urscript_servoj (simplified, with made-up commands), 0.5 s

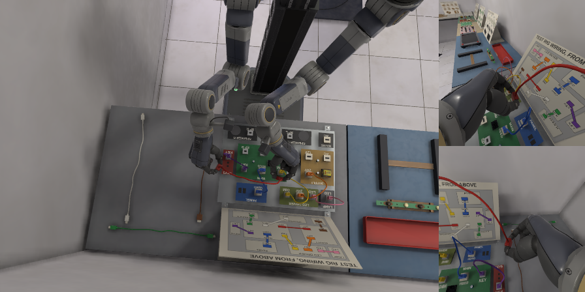R joints 0 29 19 103 12 -89 19, 560 -234 235, 21 46 -86, 92 -40 0, 8, tips 15 30 124, 15 61 125, 7 45 62, -10 43 55, -22 42 51. L joints -47 49 4 65 -55 -103 120, 571 -28 231, 57 -7 -82, -13 -99 0, 7, tips 15 -31 124, 15 -62 125, 7 -44 65, -10 -41 59, -21 -40 53. Torso joints 649. Base. Camera 731 -216 1206, -24 -2 -97, -10 99 1
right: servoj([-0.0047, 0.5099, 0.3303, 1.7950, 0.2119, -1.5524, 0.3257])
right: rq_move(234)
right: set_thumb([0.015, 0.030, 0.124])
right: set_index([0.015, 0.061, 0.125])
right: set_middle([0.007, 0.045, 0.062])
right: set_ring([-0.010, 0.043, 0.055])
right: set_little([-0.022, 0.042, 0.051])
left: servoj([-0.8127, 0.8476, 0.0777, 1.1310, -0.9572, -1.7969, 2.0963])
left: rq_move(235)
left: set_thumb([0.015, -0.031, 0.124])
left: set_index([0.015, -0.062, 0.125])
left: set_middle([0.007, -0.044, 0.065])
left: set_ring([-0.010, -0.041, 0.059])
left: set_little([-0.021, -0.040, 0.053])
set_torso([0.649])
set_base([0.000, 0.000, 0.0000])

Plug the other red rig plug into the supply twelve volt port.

right: servoj([-0.0036, 0.5134, 0.3304, 1.7853, 0.2118, -1.5481, 0.3239])
right: rq_move(255)
right: set_thumb([0.016, 0.043, 0.120])
right: set_index([0.017, 0.048, 0.121])
right: set_ring([-0.011, 0.044, 0.055])
right: set_little([-0.021, 0.041, 0.051])
left: servoj([-0.8105, 0.8525, 0.0787, 1.1187, -0.9561, -1.7922, 2.0997])
left: rq_move(255)
left: set_thumb([0.016, -0.037, 0.122])
left: set_index([0.016, -0.056, 0.123])
left: set_middle([0.007, -0.045, 0.065])
left: set_ring([-0.011, -0.042, 0.058])
left: set_little([-0.021, -0.041, 0.052])
set_base([-0.100, 0.053, 0.1097])
